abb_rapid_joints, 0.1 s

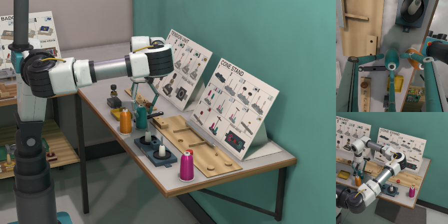R joints 105 21 -102 98 -83 80 93, 481 35 74, 0 0 -100, -95 31 0, 55, tips 0 -34 199, 30 17 199, -29 17 199. Torso joints 265. Base. Camera -213 -1968 1037, 34 84 -41, 93 -38 0
MoveAbsJ [105.3,21.1,-102.1,97.8,-83.2,80.2,93.2], vmax, fine, tool0;
g_MoveTo 55.2;
Set_thumb [0.0,-33.9,199.1];
Set_index [29.6,17.0,199.1];
Set_middle [-29.3,17.0,199.4];
Set_torso [265.2];
Set_base [0.0,0.0,0.0];

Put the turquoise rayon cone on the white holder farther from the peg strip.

g_MoveTo 48.6;
Set_thumb [0.0,-29.0,199.1];
Set_index [25.6,14.9,199.1];
Set_middle [-24.3,14.0,199.4];
Set_base [0.0,0.1,0.0];
